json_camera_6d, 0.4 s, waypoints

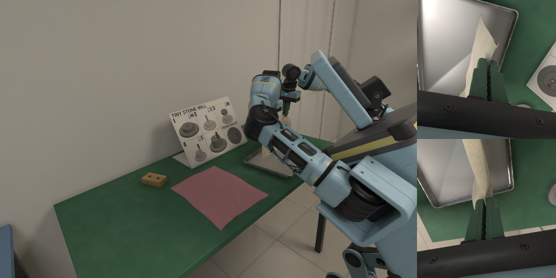R 395 -133 1189, 2 89 46, -74 -30 61, 2. L 266 -68 1068, 1 89 46, -73 -30 61, 2. Base. Camera 1395, -9 -91 -40
{"right": {"position": [0.395, -0.133, 1.189], "rotation": [-0.674, 0.357, -0.647, -0.738, -0.297, 0.606], "gripper": 0.002}, "left": {"position": [0.266, -0.068, 1.068], "rotation": [-0.681, 0.342, -0.647, -0.732, -0.302, 0.611], "gripper": 0.002}, "base": [0.000, 0.000, 0.000]}

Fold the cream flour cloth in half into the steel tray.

{"right": {"position": [0.337, -0.142, 1.240], "rotation": [-0.667, 0.353, -0.656, -0.743, -0.380, 0.550], "gripper": 0.003}, "left": {"position": [0.210, -0.077, 1.118], "rotation": [-0.676, 0.339, -0.655, -0.734, -0.389, 0.557], "gripper": 0.003}, "base": [0.000, 0.000, 0.000]}
